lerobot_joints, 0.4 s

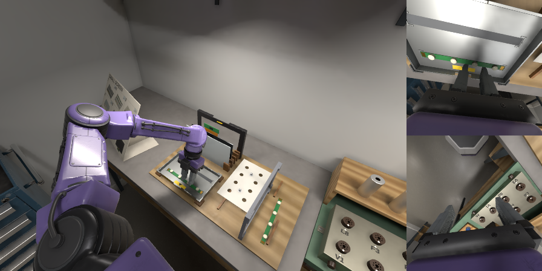R joints 124 74 64 126 66 110 -131, 400 -280 241, 0 0 -100, 57 82 0, 94. L joints 107 71 45 100 -54 -90 -126, 405 405 47, -28 -2 -96, 7 -100 0, 28. Torso joints 838. Base. Camera 113 56 701, 55 50 -67, 67 -74 0
{"right_j1.pos": 124.3, "right_j2.pos": 74.1, "right_j3.pos": 63.9, "right_j4.pos": 126.3, "right_j5.pos": 65.6, "right_j6.pos": 110.5, "right_j7.pos": -130.7, "right_grip.pos": 100, "left_j1.pos": 107.4, "left_j2.pos": 70.7, "left_j3.pos": 45.3, "left_j4.pos": 99.6, "left_j5.pos": -53.9, "left_j6.pos": -90.2, "left_j7.pos": -125.8, "left_grip.pos": 30, "t1.pos": 838.0, "forward.pos": 0.0, "left.pos": 0.0, "turn_left.pos": 0.0}

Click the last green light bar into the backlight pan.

{"right_j1.pos": 124.3, "right_j2.pos": 74.1, "right_j3.pos": 63.8, "right_j4.pos": 126.2, "right_j5.pos": 65.6, "right_j6.pos": 110.4, "right_j7.pos": -130.8, "right_grip.pos": 100, "left_j1.pos": 117.9, "left_j2.pos": 67.9, "left_j3.pos": 47.2, "left_j4.pos": 108.2, "left_j5.pos": -48.2, "left_j6.pos": -96.9, "left_j7.pos": -111.2, "left_grip.pos": 27, "t1.pos": 837.9, "forward.pos": 0.0, "left.pos": 0.0, "turn_left.pos": 0.0}
